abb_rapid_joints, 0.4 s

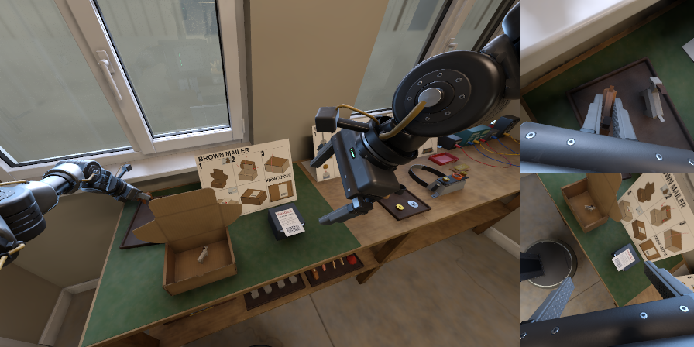R joints 143 36 -98 141 -57 20 -64, 378 -125 440, 30 32 -90, 95 -4 30, 110. L joints 76 43 -96 38 -46 20 -116, 706 501 77, 44 -24 -87, -49 -87 0, 16. Torso joints 782. Base. Camera 135 -2 685, 76 -2 -65, -2 -100 0
T_ROB_R: MoveAbsJ [142.6,35.6,-98.0,140.8,-56.7,20.2,-63.6], vmax, fine, tool0;
T_ROB_R: g_MoveTo 110.0;
T_ROB_L: MoveAbsJ [76.3,42.7,-95.7,38.3,-45.8,20.2,-116.3], vmax, fine, tool0;
T_ROB_L: g_MoveTo 16.4;
Set_torso [782.3];
Set_base [0.0,0.0,0.0];

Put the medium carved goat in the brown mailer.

T_ROB_R: MoveAbsJ [142.7,35.5,-98.0,140.8,-56.7,20.2,-63.4], vmax, fine, tool0;
T_ROB_L: MoveAbsJ [78.7,58.6,-88.8,69.9,-51.3,6.1,-105.8], vmax, fine, tool0;
T_ROB_L: g_MoveTo 9.1;
